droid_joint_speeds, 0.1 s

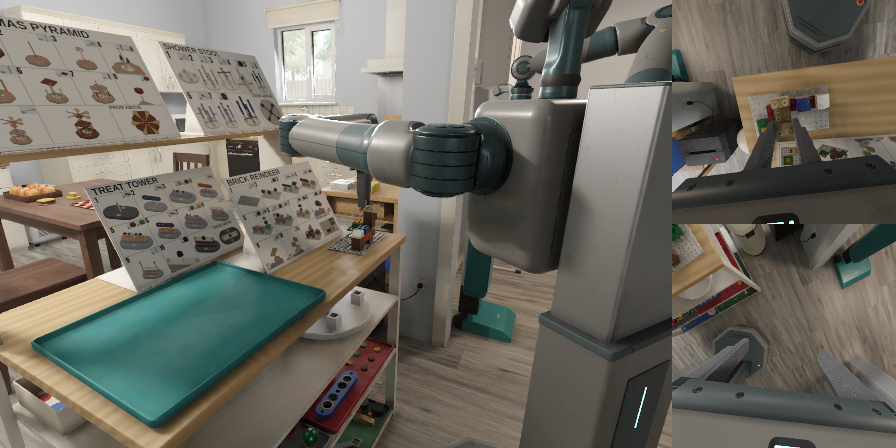R joints -15 130 21 118 126 -74 36, 460 -390 305, 0 0 -100, 0 -100 0, 128. L joints 93 18 -90 82 92 -91 -79, 670 53 142, 0 0 -100, -60 80 0, 31. Torso joints 675. Base. Camera -431 671 458, 87 -40 -30, -42 -91 -1

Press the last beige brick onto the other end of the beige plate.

[0.00, 0.00, 0.00, 0.00, 0.00, 0.00, 0.00, 0.00, -0.02, 0.00, -0.01, -0.01, -0.02, 0.02, -0.01, 0.84, 0.000, 0.000, 0.000, 0.00]
